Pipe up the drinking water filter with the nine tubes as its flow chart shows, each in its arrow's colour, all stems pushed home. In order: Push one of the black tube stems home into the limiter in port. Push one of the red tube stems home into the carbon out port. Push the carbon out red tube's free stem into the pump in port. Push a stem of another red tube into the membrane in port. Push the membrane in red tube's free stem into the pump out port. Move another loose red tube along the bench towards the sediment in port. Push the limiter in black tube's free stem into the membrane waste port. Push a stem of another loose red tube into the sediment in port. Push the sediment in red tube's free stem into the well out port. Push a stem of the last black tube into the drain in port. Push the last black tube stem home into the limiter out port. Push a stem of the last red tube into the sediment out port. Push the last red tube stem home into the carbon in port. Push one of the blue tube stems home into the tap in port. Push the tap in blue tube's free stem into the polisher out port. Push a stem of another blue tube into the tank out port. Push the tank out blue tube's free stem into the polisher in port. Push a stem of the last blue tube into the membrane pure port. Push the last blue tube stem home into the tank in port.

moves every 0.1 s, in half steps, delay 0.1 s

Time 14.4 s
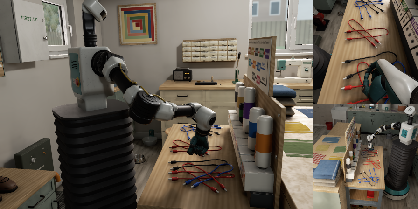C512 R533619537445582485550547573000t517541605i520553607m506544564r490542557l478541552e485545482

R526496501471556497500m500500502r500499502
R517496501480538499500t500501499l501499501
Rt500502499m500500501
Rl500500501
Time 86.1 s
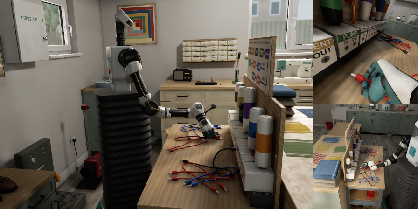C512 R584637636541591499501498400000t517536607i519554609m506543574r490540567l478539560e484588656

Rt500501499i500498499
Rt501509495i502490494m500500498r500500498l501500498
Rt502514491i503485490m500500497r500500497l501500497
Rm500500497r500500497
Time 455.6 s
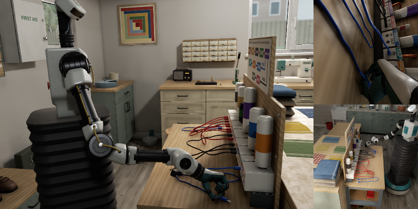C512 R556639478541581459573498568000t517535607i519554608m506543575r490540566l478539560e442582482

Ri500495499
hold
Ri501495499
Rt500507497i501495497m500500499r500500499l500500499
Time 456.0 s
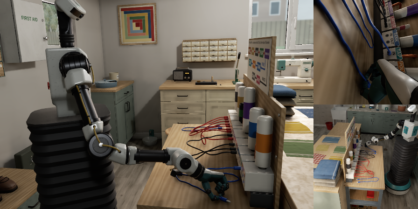C512 R556639478541581459573498568000t518533607i519552608m506543575r490540566l478539560e442582482

Rt502518490i504486489m500500497r500500497l501500498
Rt503527482i505478481l501500497
Rt503527480i506477479m500500497r500500497
Rt503526481i506477480m500500497r500500497l501500497
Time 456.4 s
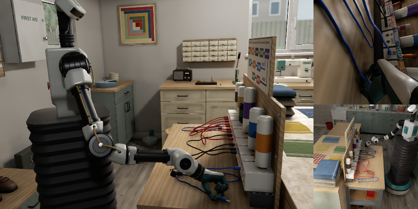C512 R556639477541581459573498568000t519537605i520550606m507544572r490540564l479539557e442582482

Rm500500497r500500497
Rt503526481m500500497r500500497l501501498
Rm500500497r500500497l500500498
Rm500500497l500500498
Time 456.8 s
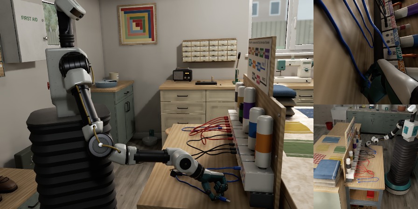C512 R556639477541581459573499568000t519538605i520550607m507544568r490540560l480540554e442582482

Rm500500497r500501497l500500498
Rm500500497
R499498502m500501498l500501499
R497478503m500501498r499501499
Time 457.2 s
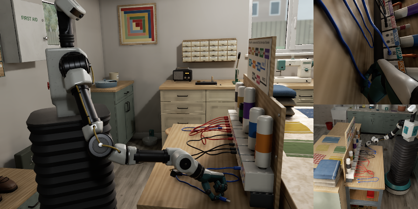C512 R556639477541581459573498568000t519538605i519550607m507544564r491541557l479540552e442582482

R499454504500498500500l500501499
R505434504500486500500t503525482i506477481r500501499l500501499
R509428502500472503500t502522486i505480485m500501499r500501498
R513438503502456504500t502518489i504483488m500501498l500501499
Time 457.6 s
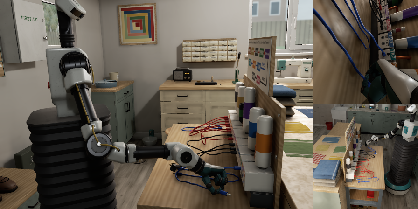C512 R557631478542582461569499572000t519538606i519550607m507545563r490542556l478541551e441580478

R516452506500448506500t501515491i503486490r500501499
R518464507502448504500t502518489i504483488m499500500r500502500
R516468506502454504500t502521486i505481485m500500501
R512474505502462504500t502524484i505479483r499500500
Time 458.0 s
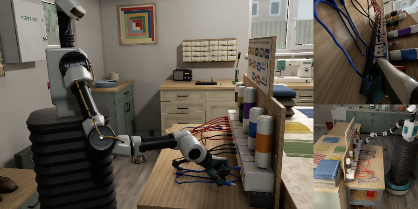C512 R560623479550583476543500590000t519537607i519550608m506546561r490543555l478542550e447572469

R507480504500472503500t503526481i506478480
R502488504502484501500t502522485i505480484
Rt502518489i504483488m500500499r500501499l500501499
Rt501514492i503487491
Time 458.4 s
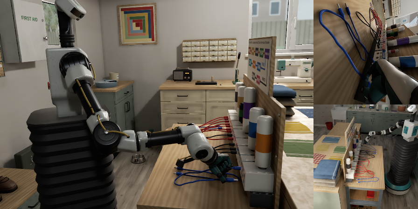C512 R562620480552584485528500596000t519537606i519550608m507546562r489543555l478542550e453568467

R499496502l500500501
Rm500500501r500500501
hold
hold
R511498499499502502500
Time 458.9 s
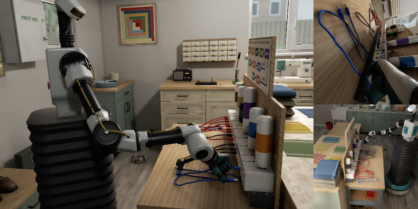C512 R562620479552584485528500596000t519537607i519550608m507546562r490544555l477542551e453567467

R524498497500502503500
R527496496500502503500
R518496497
R511496499
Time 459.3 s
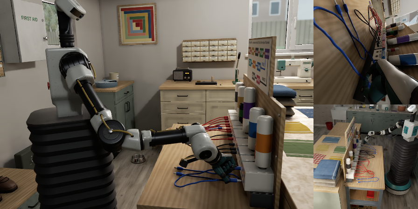C512 R565620479551585485529500596000t519537607i519550608m507546562r490544556l477542551e457567470

R510496498
R508494499498500499500
R508496499
R508494499498500493500t501516490i503486489
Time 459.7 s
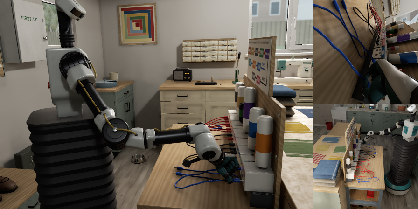C512 R568620478551585484529500596000t519537607i519550608m507546562r490544556l477542551e460567472

R513494498496500489500t502519488i504483487
R517494496495500488500t502521486i504481485
R521494497496500489500t502524484i505479483
R525492498t503526481i506478480
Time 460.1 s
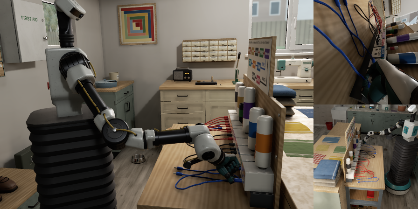C512 R569620478555582483529501596000t519537606i520550607m507546562r490544556l477542551e460567473

R532488496t503528479i506476478
R534486494
R528490495t503527480i506476479
Rt503527481
